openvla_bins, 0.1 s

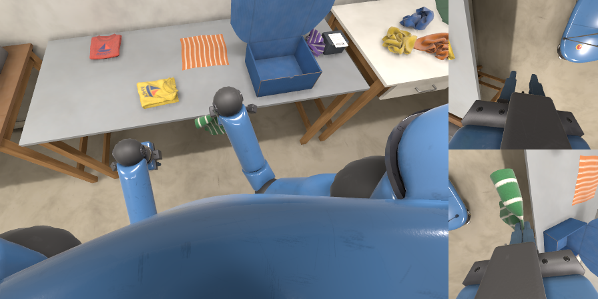R -11 -133 687, -9 -5 99, -18 -98 -6, 6. L -268 40 711, -5 14 99, 20 97 -13, 30. Base. Camera 1594, 0 -40 -92

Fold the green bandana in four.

128 128 128 128 128 128 16 128 128 128 128 128 128 82 130 134 128
